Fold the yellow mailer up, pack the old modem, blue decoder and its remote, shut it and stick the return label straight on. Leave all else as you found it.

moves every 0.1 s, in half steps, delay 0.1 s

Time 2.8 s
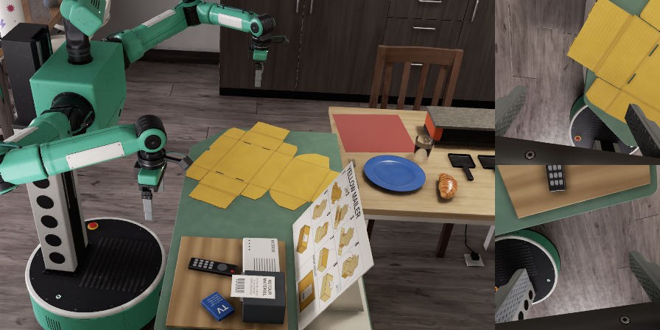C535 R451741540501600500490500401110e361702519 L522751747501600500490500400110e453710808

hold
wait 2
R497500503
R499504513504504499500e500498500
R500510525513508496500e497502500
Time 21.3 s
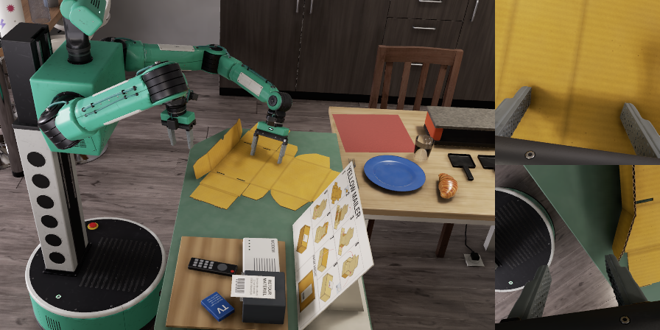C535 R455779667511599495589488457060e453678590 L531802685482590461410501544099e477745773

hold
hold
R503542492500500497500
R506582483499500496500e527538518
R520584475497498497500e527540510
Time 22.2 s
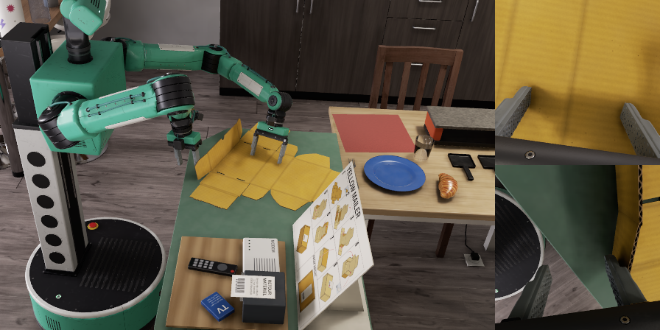C535 R463796660514599493589484458060e458687589 L531802685482590461410501544099e477745773

R571494508e506510503
R564492535e513508530
R551494556e520514548
R537498568e521516558
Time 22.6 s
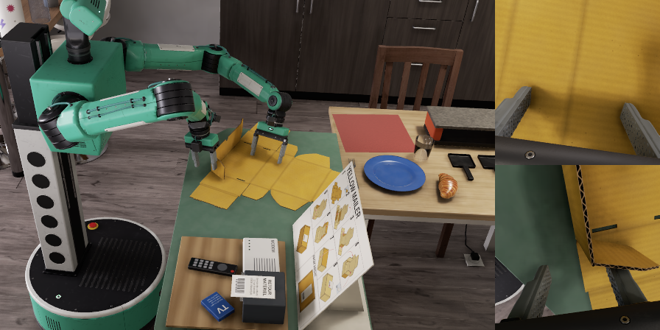C535 R478797661514599493589485457060e459690589 L531802685482590461410501544099e477745773

R527500569e520516559
R514500542
R503500514
hold
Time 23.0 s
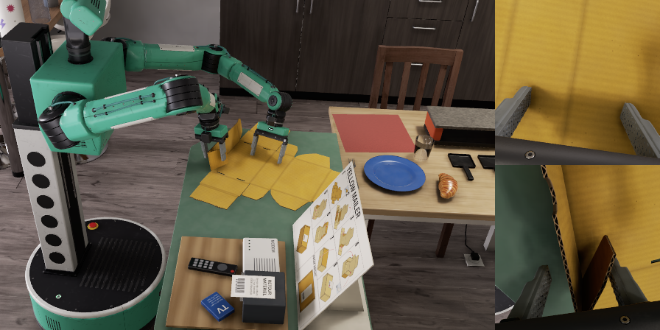C535 R484796674514599493589485457060e463692600 L531802685482590461410501544099e477745773

R499500499
R499500499500500500460 L494520500501502501461
R500500500500500500460
R500500500500500500460
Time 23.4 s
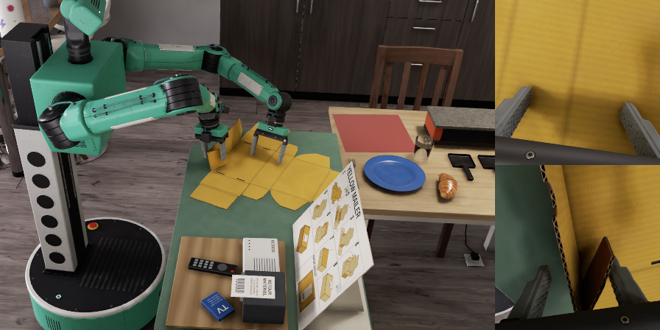C535 R484796674514599493589484457058e463692601 L531802685482590461410501544099e477745773

R499500499500500500465
hold
L496520499503500500500
hold
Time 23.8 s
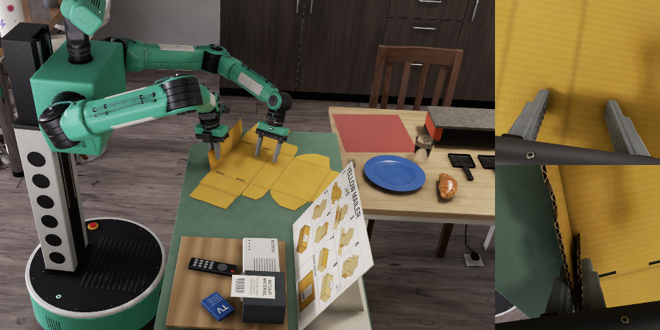C535 R484796674515599493589484457010e463692601 L530802685481590461410501544062e477745773

L499488504503498500500
L499444513504498499500
L494418528508498489500e494446531
L486424548517496477500e486440548
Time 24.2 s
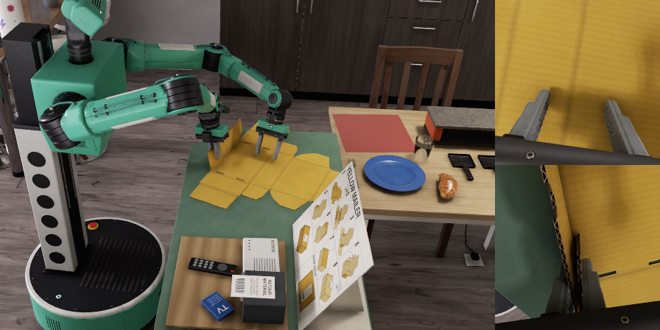C535 R484796674514599493589484457009e463692601 L531797686482591463410500544060e476742774

L483442559523496472500e482444550
L482450561523496472500e480452545
L475456565524496473500e473456550
L465458572523498475500
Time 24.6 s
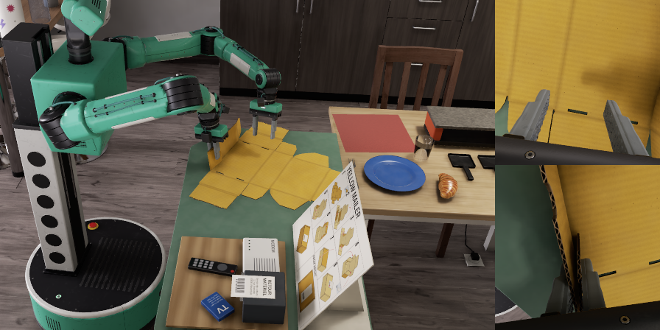C535 R484796674514599493589484457009e463692601 L527783698501597476410511542060e472730786

L448468575520498480500
L431480575514498489500
L420494572507500496500
L415502568504500501500e441500571
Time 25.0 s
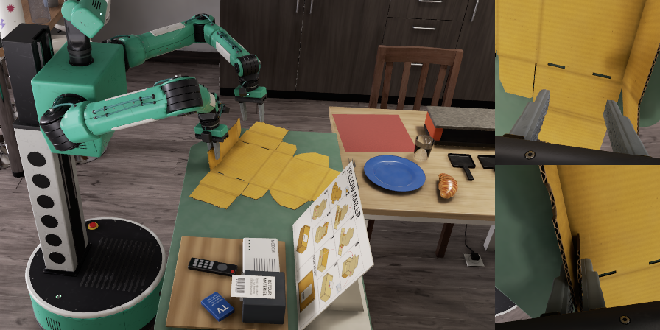C535 R484796674514599493589484457009e462693600 L518777712516598490411519542060e462723801

L412506568e436502567
L412510565503500506500e432504565
L424528560
L444548548501500504500
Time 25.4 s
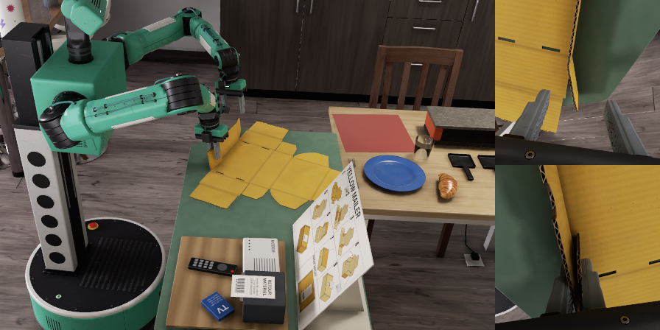C535 R484796675514599493589484457009e463692600 L497778729516598492411518542060e447723816

L479570527
L516580504
L545562486
L565530474
